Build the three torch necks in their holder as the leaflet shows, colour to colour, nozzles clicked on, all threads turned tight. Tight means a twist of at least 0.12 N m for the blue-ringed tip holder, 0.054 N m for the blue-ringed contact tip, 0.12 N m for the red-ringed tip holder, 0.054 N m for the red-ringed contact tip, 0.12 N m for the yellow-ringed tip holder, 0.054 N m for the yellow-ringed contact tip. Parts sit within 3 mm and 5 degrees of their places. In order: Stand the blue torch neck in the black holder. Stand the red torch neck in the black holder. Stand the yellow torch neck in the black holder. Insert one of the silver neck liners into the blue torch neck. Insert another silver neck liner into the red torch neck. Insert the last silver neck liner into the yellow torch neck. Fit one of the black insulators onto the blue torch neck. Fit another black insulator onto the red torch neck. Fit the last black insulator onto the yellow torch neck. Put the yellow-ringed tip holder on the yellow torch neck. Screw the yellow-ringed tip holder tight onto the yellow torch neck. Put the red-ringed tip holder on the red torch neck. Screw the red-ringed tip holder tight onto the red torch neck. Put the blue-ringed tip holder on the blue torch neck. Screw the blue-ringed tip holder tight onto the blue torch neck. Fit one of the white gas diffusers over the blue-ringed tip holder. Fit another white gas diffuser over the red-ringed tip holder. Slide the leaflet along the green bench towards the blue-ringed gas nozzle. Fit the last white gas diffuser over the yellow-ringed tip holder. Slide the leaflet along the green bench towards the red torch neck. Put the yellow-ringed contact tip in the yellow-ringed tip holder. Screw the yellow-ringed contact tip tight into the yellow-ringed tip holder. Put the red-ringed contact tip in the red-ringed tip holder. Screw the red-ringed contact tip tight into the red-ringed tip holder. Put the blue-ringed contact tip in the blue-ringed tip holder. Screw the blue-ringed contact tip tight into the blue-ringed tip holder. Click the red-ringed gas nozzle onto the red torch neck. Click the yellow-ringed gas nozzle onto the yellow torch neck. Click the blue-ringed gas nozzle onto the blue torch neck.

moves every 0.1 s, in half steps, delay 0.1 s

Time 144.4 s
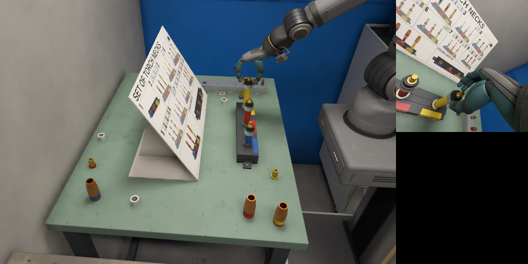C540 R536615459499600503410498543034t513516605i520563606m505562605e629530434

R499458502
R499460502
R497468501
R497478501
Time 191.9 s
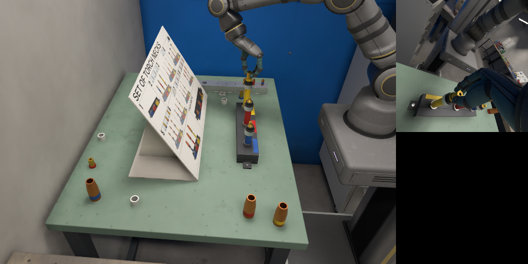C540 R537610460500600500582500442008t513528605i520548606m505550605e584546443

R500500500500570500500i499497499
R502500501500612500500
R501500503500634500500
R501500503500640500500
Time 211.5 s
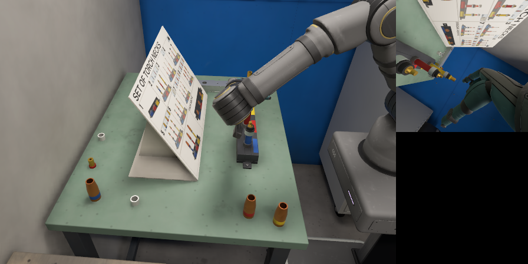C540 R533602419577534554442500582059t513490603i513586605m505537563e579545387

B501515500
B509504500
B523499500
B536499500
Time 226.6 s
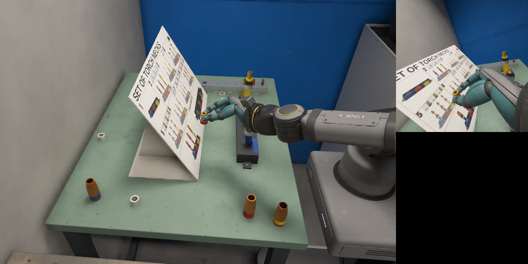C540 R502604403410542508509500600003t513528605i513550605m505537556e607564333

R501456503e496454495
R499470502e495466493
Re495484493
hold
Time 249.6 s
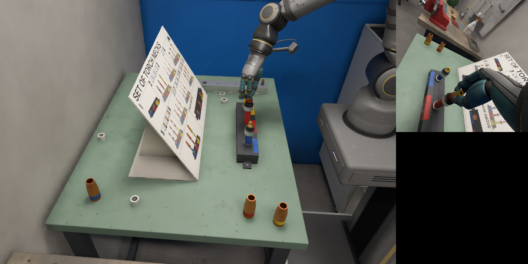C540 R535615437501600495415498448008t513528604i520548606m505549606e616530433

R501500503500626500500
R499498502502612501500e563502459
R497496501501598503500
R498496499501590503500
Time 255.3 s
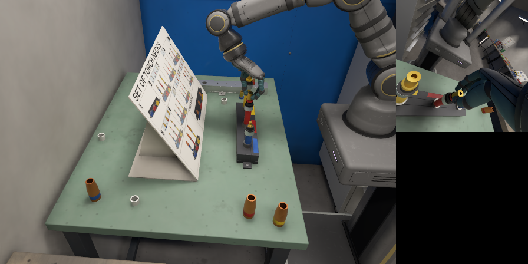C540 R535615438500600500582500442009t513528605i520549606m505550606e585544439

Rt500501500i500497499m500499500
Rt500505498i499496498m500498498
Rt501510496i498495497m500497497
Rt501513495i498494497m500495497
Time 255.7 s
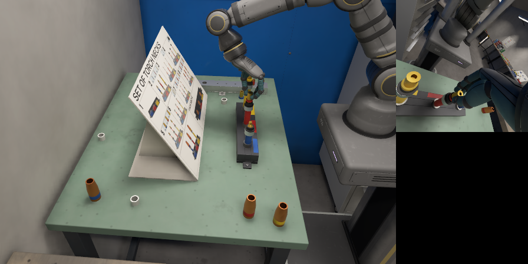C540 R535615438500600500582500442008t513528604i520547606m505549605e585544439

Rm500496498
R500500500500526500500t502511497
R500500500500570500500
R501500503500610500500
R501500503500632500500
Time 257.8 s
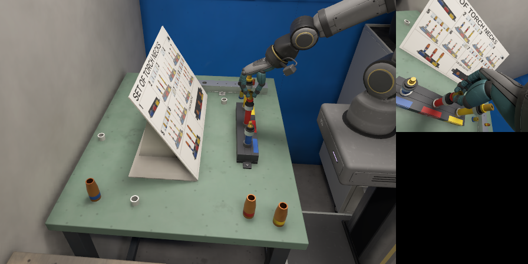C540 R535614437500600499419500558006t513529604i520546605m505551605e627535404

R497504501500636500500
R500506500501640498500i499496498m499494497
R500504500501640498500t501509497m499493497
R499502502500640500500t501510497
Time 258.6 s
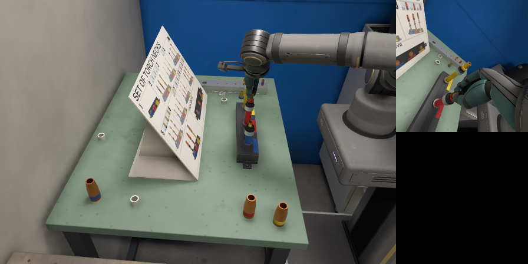C540 R535615437500600501550500586005t514530604i520545605m505550605e594562383

hold
hold
hold
R500500500498454499500t500508497i499497499m500495498
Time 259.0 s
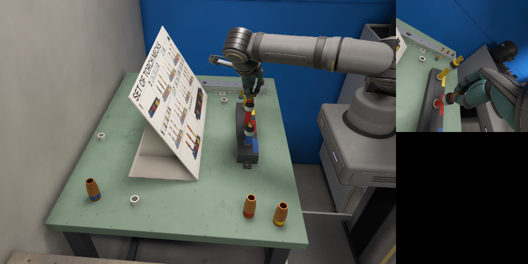C540 R535615437500600500565500576005t514530604i520546605m505550605e591563384

R500500500497410501500t500503499i500499500m500498499
R502500501499374502500t500499500i500501500m500501500
R502500501499362502500
R502500501500358500500t499498500i500502500m500502500
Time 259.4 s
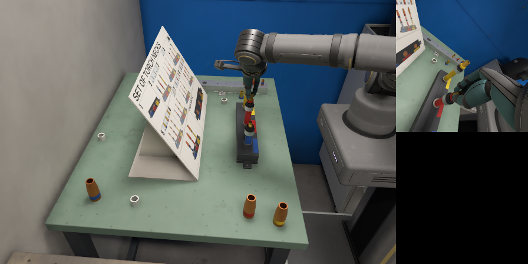C540 R535615437500600499514501599008t515529604i521547605m505551605e605556382

R502498501500356500500t499498500i500502500m500502500
R502498501500356500500t499495500i500505500m500505500
R502500501500358500500t499495500i500508500
R500502500502368501500t499496500m500502500
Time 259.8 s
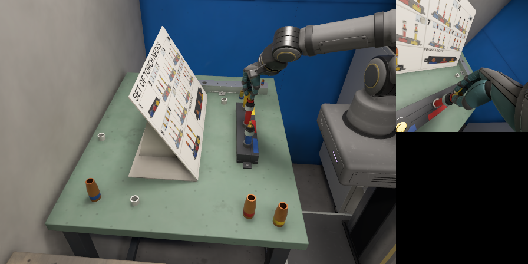C540 R535614437500600499438501578016t514525604i520551605m505556605e623540395

R499506502500380500500
R501506503500390500500t499499500m501500500e523456638
R500508504500396500500
R500506504500400500500
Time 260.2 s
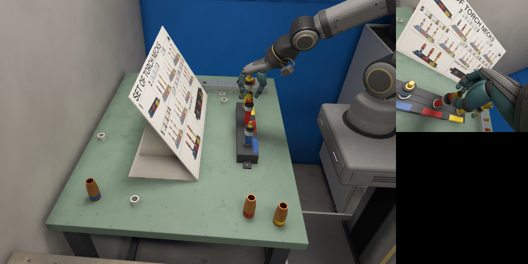C540 R535614437500600499403501523021t513523604i521556605m505556605e629531419

R500504504500394500500
R500502504500386500500
R498498504501376503500
R496498503500368504500
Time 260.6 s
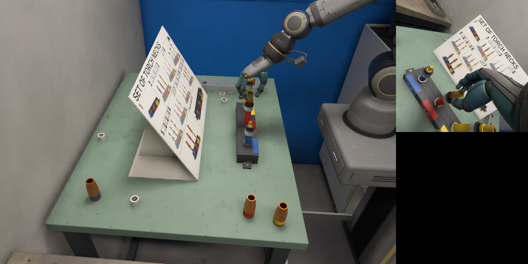C540 R535615437502600500408501462021t513523604i521556605m506556605e623530430

R496498503499362502500
R496498503499360502500
R498498504498360499500
R500500504498360499500
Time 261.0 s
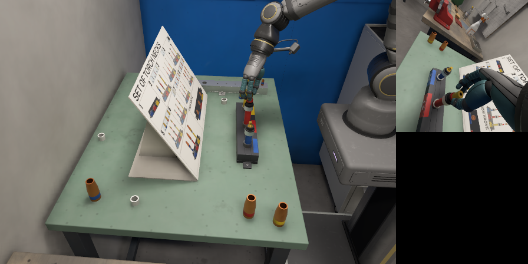C540 R535615437500600500462500407021t513523604i521556605m506556605e607533436

R500500504500360500500
R498500504500360500500
R499500502500360500500
R500500500501360498500
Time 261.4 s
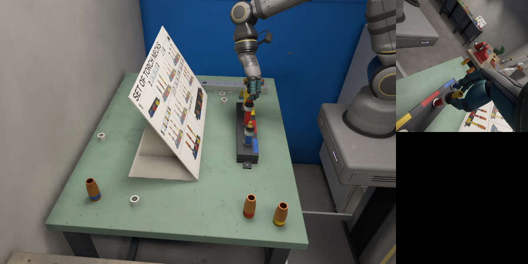C540 R535615438500600500541500409021t513523604i521556605m506556605e591540440

R500500500501382498500
R497498501501424498500
R497498501500464500500
hold
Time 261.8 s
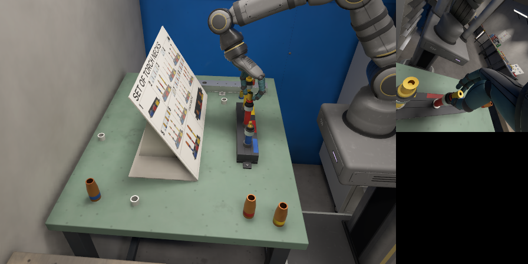C540 R535615438500600500581500442021t513523604i521556605m506556605e585544440

hold
hold
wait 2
Rt500504500i499495500m500495500
hold
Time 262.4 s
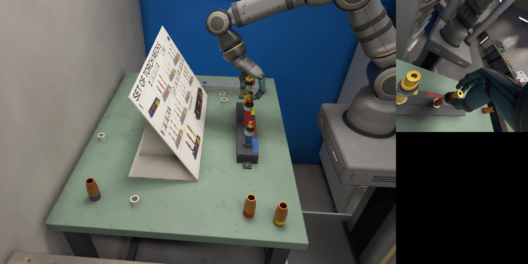C540 R535615437500600500582500443019t513523604i520555605m506555605e585544440

Rt500504500i500495500m500495500
Rt500503500i500495500m500495500
Rt500503500i500495500m500495500
Rt500503500i500495500m500499500
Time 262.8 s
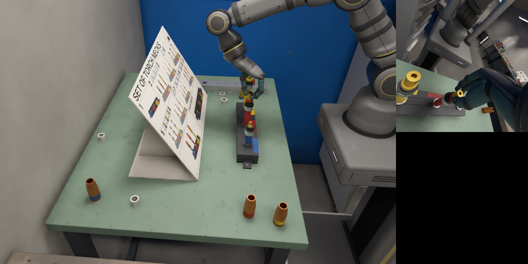C540 R535615437500600500582500443010t513527605i520549606m506549606e585544440

Rt500502499i500499499m499499499
Rt500507498i499498499m499497498
hold
Ri499497499
R502500501500520500500t500507498i499496498m500496498
R502500501500562500500
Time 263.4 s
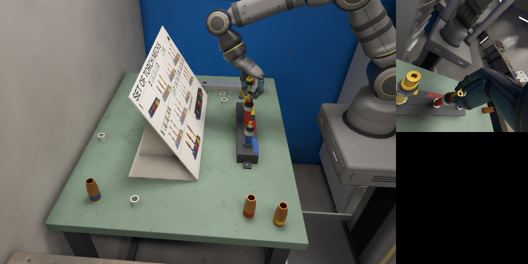C540 R535615437500600500582500442008t513528604i520548605m505549605e585544440

R502500501500604500500m500496499
R501500503500630500500
R501500503498638499500t502508498
R499500502498640499500t503509497i500496499m500495498
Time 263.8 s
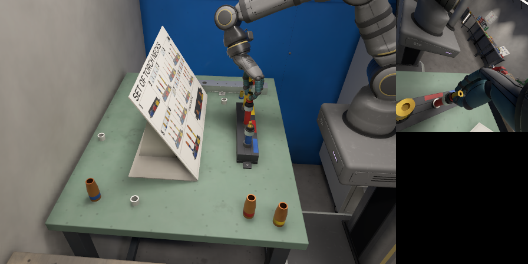C540 R535615437500600500530500404008t511528604i520548605m505549605e593539441

R499500502498640499500t503510497m500494498
R499500502500640500500i499496499
R502500501500640500500
R502500501500638500500
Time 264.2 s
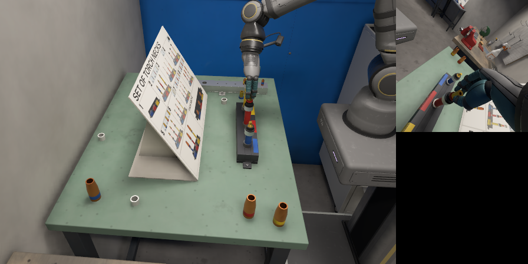C540 R535615437501600500461500408007t512529604i520548605m505549606e609532436

R502500501500636500500
R500500500500632500500
R500500500502628501500e578498453
R500498500501618503500e556504439
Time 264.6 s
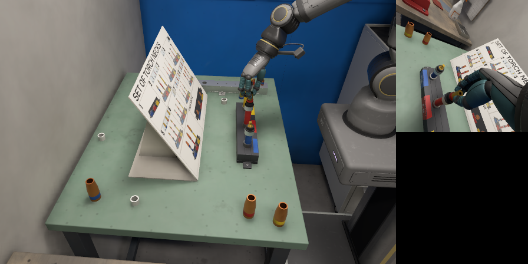C540 R535615438502600499404501471007t512529604i520548605m505549606e624530429

R498498499501608503500
R496498498501602503500
R496498498502604501500e495528372
R498500499501610498500
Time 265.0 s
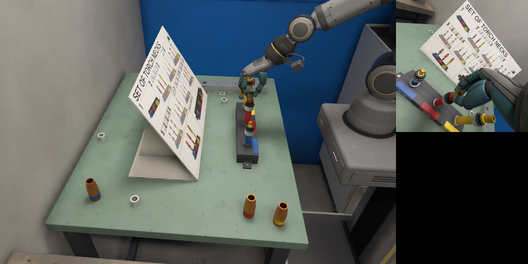C540 R535614437500600499405500531007t512529604i520548605m505549606e629532415

R499500502501620498500
R499504502501630498500
R499504502501636498500
R498506499500640500500
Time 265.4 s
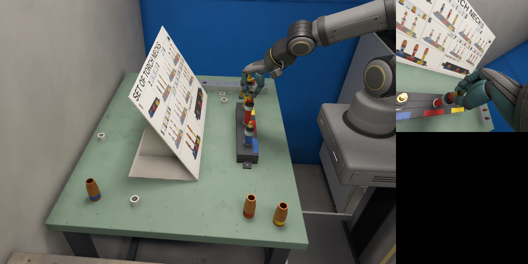C540 R535614437500600500448500586007t512529604i520548605m505549606e620545389

R497504501500640500500
R499502502500640500500
R499502502500640500500
R499502502500634500500
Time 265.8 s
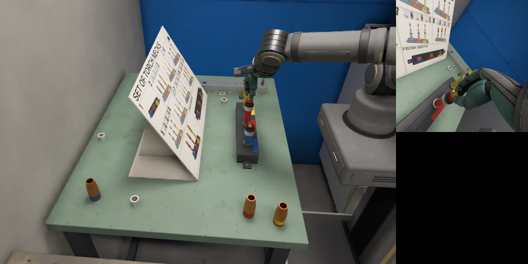C540 R535615437500600500526500597007t512529604i520548605m505549606e602560379

R499502502498600499500
R499500502498556499500
R500500500
R500500500
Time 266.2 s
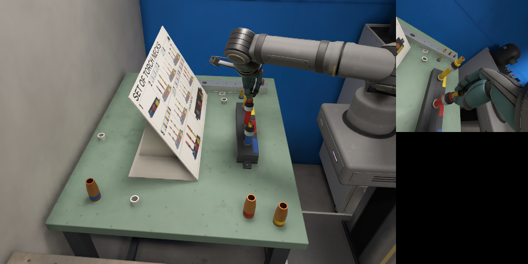C540 R535615437500600500564499577007t512529604i520548605m505549606e591565382

Rt503509498m500494497
hold
R499500502497478501500t502505498i499497499m500497498
R499500502497436501500t500501499i500499500m499500500
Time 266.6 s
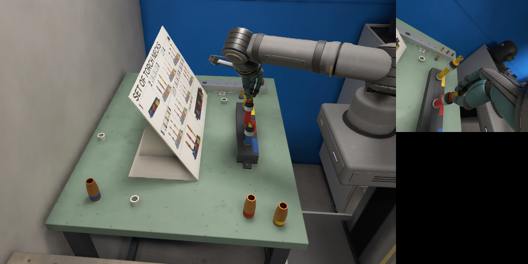C540 R535615437500600500565499576007t513528604i520548605m506548605e591565382

R500500500497396501500t499500500i500501500m500501501
R500498500500370500500t499499500i500502500m500502501
R500498500500360500500t499498500i500502500m500503500
R500498500500356500500t500498500i500502500m500503500
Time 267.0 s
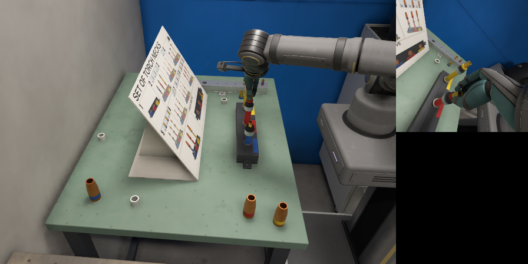C540 R535615437501600499506500600012t512526604i520550605m505550606e607557380

R502498501499356502500t500495500i500506500m500506500
R502498501499356502500t500497500i500505500m500505500
R502500501501362503500
R501502503502372501500
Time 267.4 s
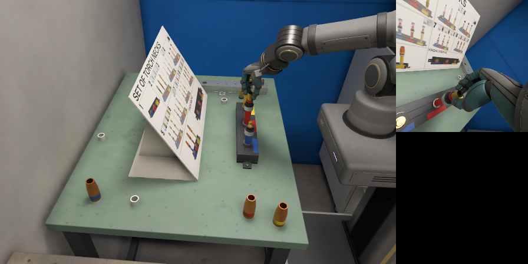C540 R535614437500600499439501579020t512523604i520555605m505556606e624540395

R501504503500382500500e536436661
R501506503500390500500
R500508504501394498500
R500508504501394498500
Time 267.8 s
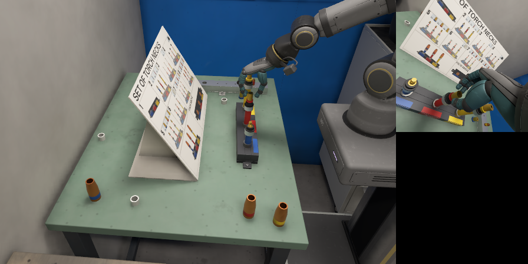C540 R535614437500600499403500523021t512523604i520556605m505556606e629531420

R500506504501386498500
R498500504499378502500
R496498503498370504500
R496496503498364504500
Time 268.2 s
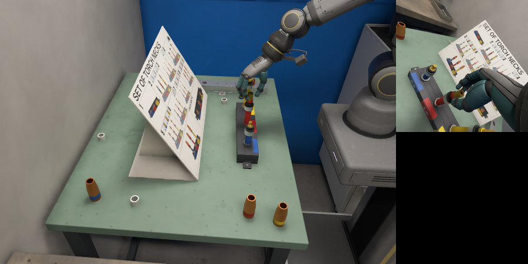C540 R535615437502600500409501460021t512523604i520556605m505556606e621530431

R496498503499360502500
R498498504499360502500
R500500504500360500500
R500500504500360500500e405540541
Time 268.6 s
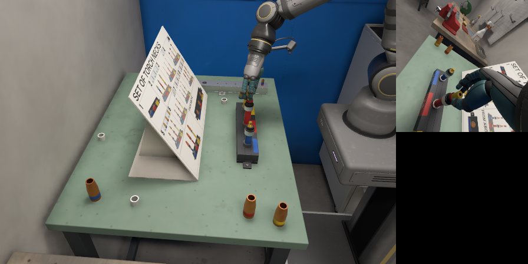C540 R535615437500600500474500403021t512523604i520556605m505556606e604534438

R498500504500360500500
R498500504498360499500
R499500502498362499500
R500500500501370498500
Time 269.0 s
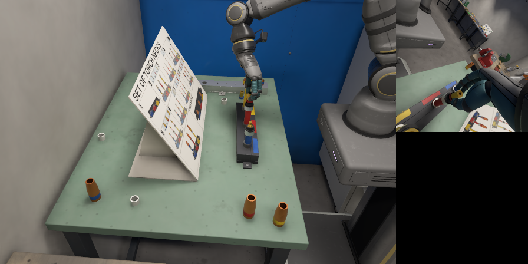C540 R535615438500600500543500410021t512523604i520556605m505556606e590541443

R498498499501406498500
hold
R500498500500482500500
hold
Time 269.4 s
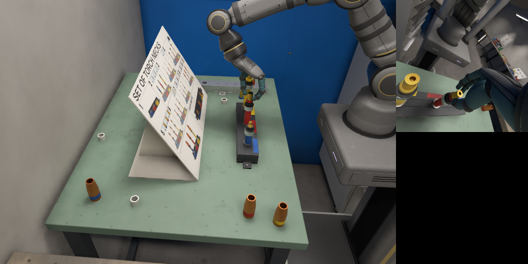C540 R535615437501600500581499442021t512523604i520556605m505556606e585544442

hold
hold
R499500502t500504500i500495500m500494499
hold
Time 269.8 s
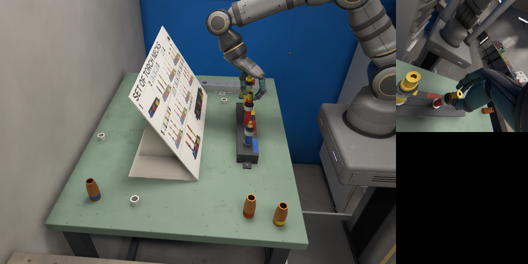C540 R535615437500600499582499443017t512524604i520554606m505554605e585544442

Rt500504501i500494500m500494500
Rt500504500i500494500m500495500
Rt500504500i500494500m500495500
Rt500502500i500494500m500500499
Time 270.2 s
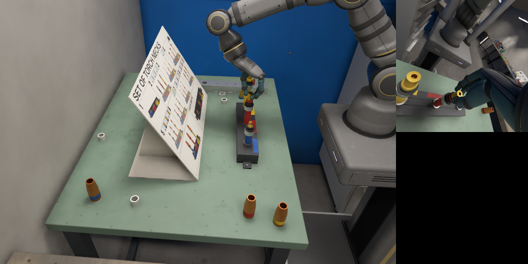C540 R535615437500600499582499442009t512527605i521548606m505549606e585544442

Rt501504499i499498499m500499499
Rt501509497i499497498m500497498
Rt501511496m500495498
Rt501508497
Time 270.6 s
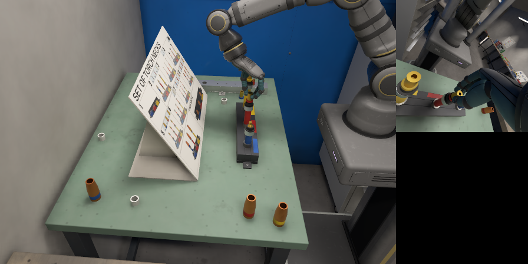C540 R535615438500600499582499442007t513529604i521548606m506549605e585544442

R500500500500524500500i499496498
R500500500500566500500t500507498
R502500501500606500500
R501500503500630500500
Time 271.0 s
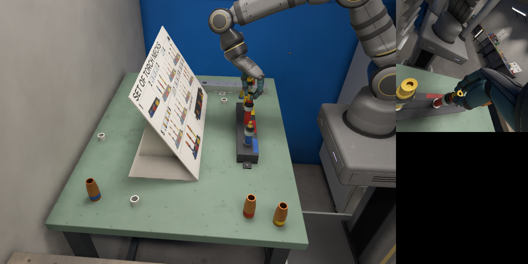C540 R535615437500600500555500416007t511528604i520547605m506549605e588542443

R501500503500638500500t502509497
R499498502500640500500t503510497i499496499m499495498
R499498502500640500500t503511497
R499498502500640500500
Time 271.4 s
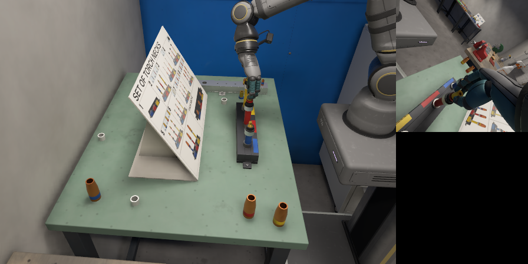C540 R535615437500600500479500402006t512529604i521547605m505549605e601535440

R502500501500640500500t503510497
R502500501500640500500
R502500501500638500500
R500500500499636502500
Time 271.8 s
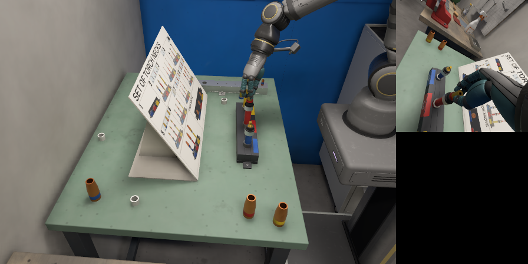C540 R535615437501600500420501439006t512529604i521547605m505549605e618530432

R500500500499628502500
R500500500501616503500
R498498499502606501500
R496498498502602501500e510516405
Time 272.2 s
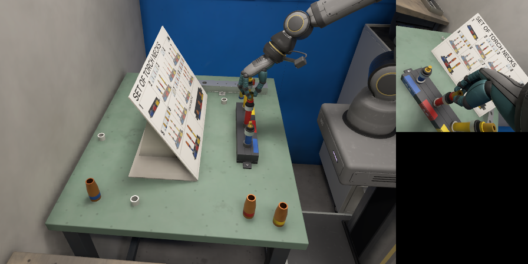C540 R535615437501600499401501512006t512529604i521547605m505549605e628530424

R496496500502604501500
R497498501500610500500i498494498m500494498e477544351
R497500501500620500500
R497504501501630498500
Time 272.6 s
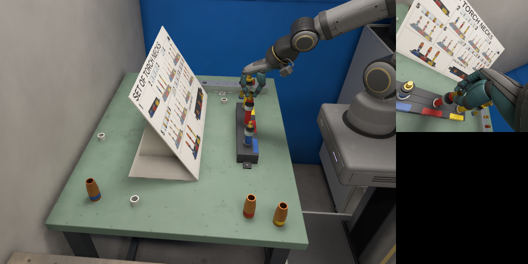C540 R535614437500600499427500568006t512529604i520547605m505549605e626536402

R499506502501636498500
R499506502501640498500
R499504502500640500500
R499502502500640500500
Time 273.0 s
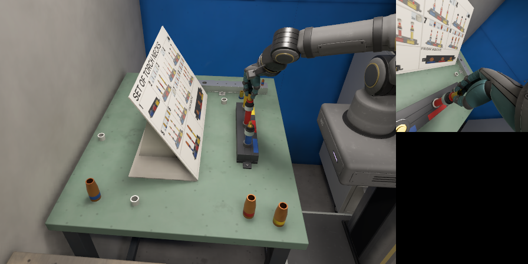C540 R535615437500600500498500600006t512529604i520547605m505548605e612552382

R500502500500640500500
R500502500498632499500
R500502500498594499500
R499500502498552499500
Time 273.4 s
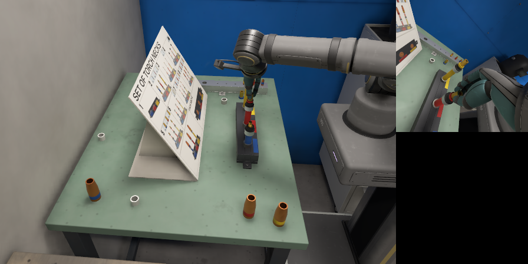C540 R535615437500600500561500579006t512529604i520547605m505548605e593563382

hold
hold
hold
hold
R499500502499454502500t502505499i499497499m500497499
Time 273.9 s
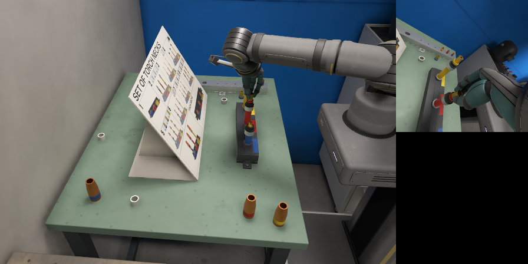C540 R535615437501600500565499576006t512529604i520547605m505548605e591564383

R499500502499410502500t500501500i500499500m500499500
R500498500497372501500t500499500i500501500m500501500
R503498499500360500500t499499500i500502500m500502500
R502498501500356500500t499498500i500502500m500503500
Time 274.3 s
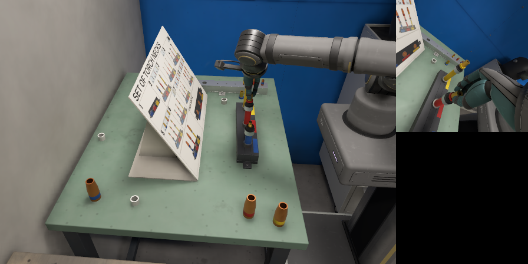C540 R535615437500600499524501597009t513527604i520549606m505549605e605557380

R502498501500356500500t499498500i500503500m500504500
R499498502500356500500t500495500i500507500m500506500
R500500500500358500500t500497500
R500502500499368502500i500504500
